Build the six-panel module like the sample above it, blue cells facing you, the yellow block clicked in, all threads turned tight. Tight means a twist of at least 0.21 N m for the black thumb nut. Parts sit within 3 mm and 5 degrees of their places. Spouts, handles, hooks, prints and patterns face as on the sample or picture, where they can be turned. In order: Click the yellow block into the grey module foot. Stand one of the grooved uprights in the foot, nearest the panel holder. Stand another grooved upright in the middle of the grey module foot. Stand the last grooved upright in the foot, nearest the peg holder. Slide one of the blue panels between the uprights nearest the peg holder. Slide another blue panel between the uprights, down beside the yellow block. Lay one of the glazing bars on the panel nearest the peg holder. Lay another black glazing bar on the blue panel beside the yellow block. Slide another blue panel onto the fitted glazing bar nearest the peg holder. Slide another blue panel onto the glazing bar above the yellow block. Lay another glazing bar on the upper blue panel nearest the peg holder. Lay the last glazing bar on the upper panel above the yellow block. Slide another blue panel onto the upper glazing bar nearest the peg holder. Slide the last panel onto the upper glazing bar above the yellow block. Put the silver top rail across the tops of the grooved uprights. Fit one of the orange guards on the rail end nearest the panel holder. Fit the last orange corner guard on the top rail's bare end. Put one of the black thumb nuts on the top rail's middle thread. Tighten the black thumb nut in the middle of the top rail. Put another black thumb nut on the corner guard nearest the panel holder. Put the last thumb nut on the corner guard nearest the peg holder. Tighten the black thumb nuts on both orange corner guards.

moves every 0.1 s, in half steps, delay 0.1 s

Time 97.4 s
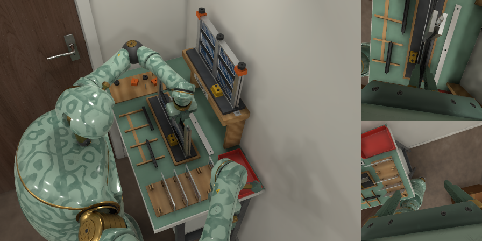C552 R531750359501600500532499405110e505700291 L500786469493599516593500536012e454729513

L497572499
L497554499
L500532500
L500516500
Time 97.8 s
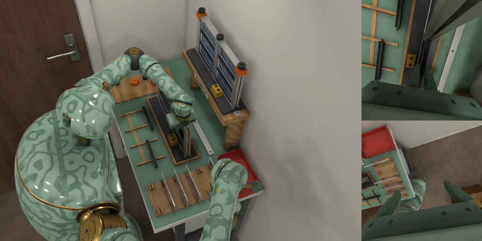C552 R531750359501600500532499405110e505700291 L500798469494599516593500536012e454736513

hold
L497502499
hold
hold
L498502501500500500519
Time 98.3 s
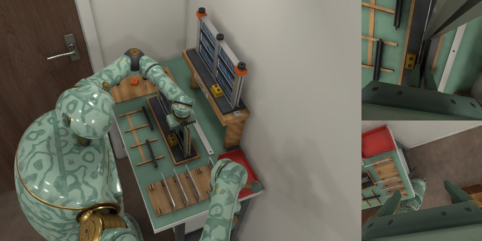C552 R531750359501600500532499405110e505700291 L500798469494599516593500536012e454736513

hold
hold
hold
L499496498
L499478498
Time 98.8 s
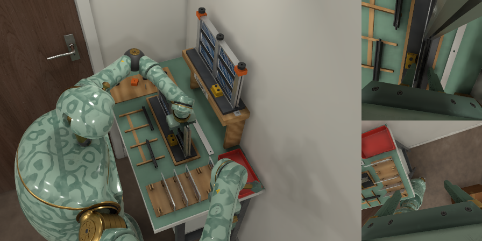C552 R531750359501600500532499405110e505700291 L500799469494599516593500536031e454736513

L500456500
L500426500
L497404499
L497392499
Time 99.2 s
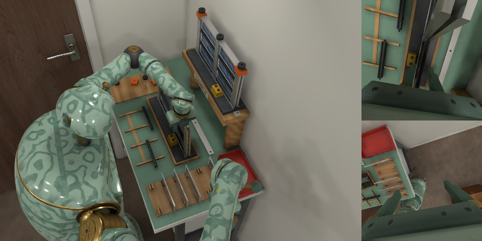C552 R531750359501600500532499405110e505700291 L500787469494599515593500536031e454728514

L499392498
L498396496
L494404492
L483426472
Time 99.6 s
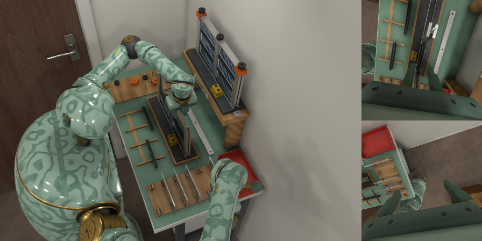C552 R531750359501600500532499405110e505700291 L500765469494599515593500536031e454715512

L473452449
L472480427
L477500414501500502500
L498518409
